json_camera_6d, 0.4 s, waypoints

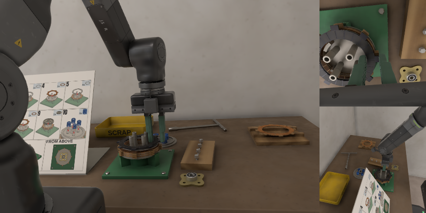R -8 83 703, 8 97 21, 98 -5 -17, 21. Base. Camera 1128, -8 -97 -21
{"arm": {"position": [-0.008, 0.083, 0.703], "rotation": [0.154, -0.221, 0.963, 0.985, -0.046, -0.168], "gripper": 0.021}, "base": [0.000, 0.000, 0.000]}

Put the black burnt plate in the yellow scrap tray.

{"arm": {"position": [-0.008, 0.091, 0.705], "rotation": [0.161, -0.222, 0.962, 0.984, -0.041, -0.174], "gripper": 0.015}, "base": [0.000, 0.000, -0.001]}
